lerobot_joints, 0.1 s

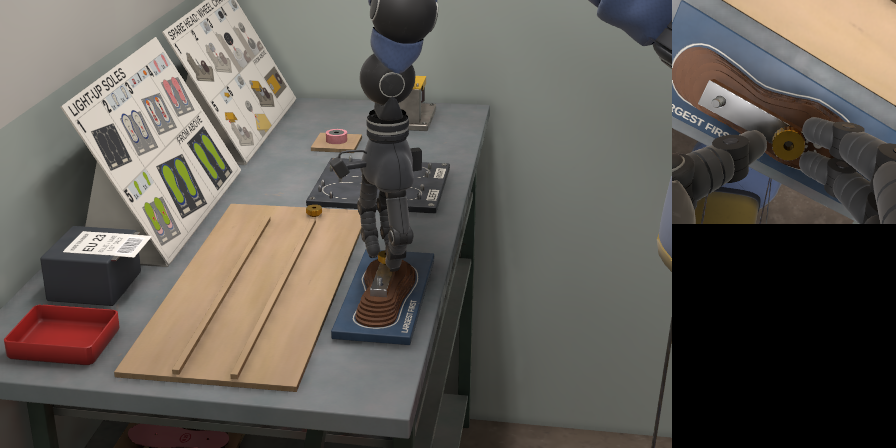R joints 127 37 -125 131 -64 14 -98, 578 -177 79, 0 0 -100, 11 -99 0, 28, tips 0 -26 176, 15 25 178, -15 24 178. Torso joints 596. Camera 870 1295 789, -13 -90 -41, -99 16 -3
{"j1.pos": 126.6, "j2.pos": 37.3, "j3.pos": -124.8, "j4.pos": 131.5, "j5.pos": -63.5, "j6.pos": 14.0, "j7.pos": -97.8, "grip.pos": 18, "thumb_x.pos": 0.0, "thumb_y.pos": -25.9, "thumb_z.pos": 176.3, "index_x.pos": 15.2, "index_y.pos": 24.5, "index_z.pos": 178.0, "middle_x.pos": -15.2, "middle_y.pos": 24.3, "middle_z.pos": 177.8, "t1.pos": 596.2}

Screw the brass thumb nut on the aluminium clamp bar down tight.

{"j1.pos": 127.0, "j2.pos": 37.3, "j3.pos": -125.3, "j4.pos": 131.6, "j5.pos": -63.0, "j6.pos": 14.1, "j7.pos": -123.3, "grip.pos": 18, "thumb_x.pos": 0.0, "thumb_y.pos": -25.8, "thumb_z.pos": 176.5, "index_x.pos": 15.2, "index_y.pos": 24.6, "index_z.pos": 177.9, "middle_x.pos": -15.2, "middle_y.pos": 24.6, "middle_z.pos": 177.9, "t1.pos": 596.2}
